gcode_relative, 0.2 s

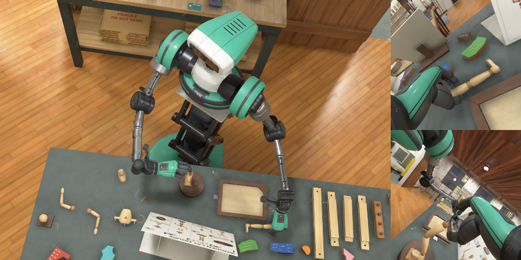R 384 140 1092, -40 57 -71, -41 58 70, 50, tips 15 14 124, 24 79 126, 6 79 125, -10 40 66, -21 39 59. L 293 627 898, 2 -4 -100, -84 -54 1, 19, tips 15 -29 124, 24 -62 125, 6 -64 125, -10 -40 65, -21 -39 58. Base. Camera 1018 418 2926, -41 -17 -90, -57 81 11

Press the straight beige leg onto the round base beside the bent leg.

T1 G91 G1 X0.0 Y0.0 Z0.0 A0.0 B0.0 C0.0 S50.4
T2 G91 G1 X0.0 Y0.1 Z1.8 A0.0 B0.0 C0.0 S2.8
T2 M100 (thumb) 0.1 -4.6 -2.4
T2 M100 (index) -0.8 3.6 -1.4
T2 M100 (middle) 0.1 2.6 -1.4
T2 M100 (ring) 0.0 0.0 -1.4
T2 M100 (little) 1.0 0.0 -1.4
